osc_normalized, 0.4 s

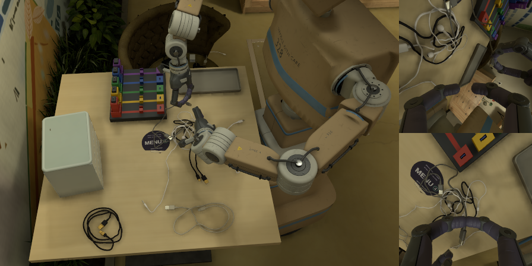R 445 -63 115, -2 17 -99, -81 -58 -8, 0, tips 0 -5 130, 0 6 131. L 407 32 123, -26 -79 -56, 27 -61 74, 17, tips 0 17 130, 0 -16 130. Base. Camera 685 730 1124, -20 -53 -82, -94 34 1

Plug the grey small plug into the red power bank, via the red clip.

[-0.279, -0.089, -0.102, -0.228, 0.125, -0.774, 1.00, 0.000, 0.000, 0.000, 0.000, 0.000, 0.000, -0.068, -0.200, -0.027, 0.021, 0.725, 0.176, 0.73, 0.000, 0.000, 0.000, 0.000, 0.000, 0.000, 0.000, 0.000, 0.000]
